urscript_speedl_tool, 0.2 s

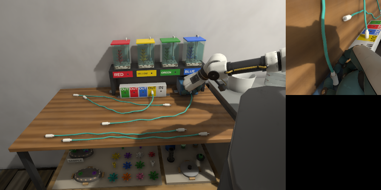R 234 437 815, 11 77 63, -95 26 -15, 6, tips 25 32 106, 18 62 108, 7 44 63, -10 43 56, -22 41 51. Base. Camera 466, -2 48 88, 100 4 0

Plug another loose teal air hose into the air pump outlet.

speedl(in_tool([0.047, 0.002, -0.027, 0.29, 0.00, 0.37]), a=5)
rq_move(231)
set_thumb([-0.016, 0.003, -0.005])
set_index([-0.002, -0.005, 0.004])
set_middle([0.000, 0.000, 0.005])
set_ring([0.000, -0.002, 0.019])
set_little([0.001, -0.006, 0.013])
set_base([0.000, 0.000, 0.00])
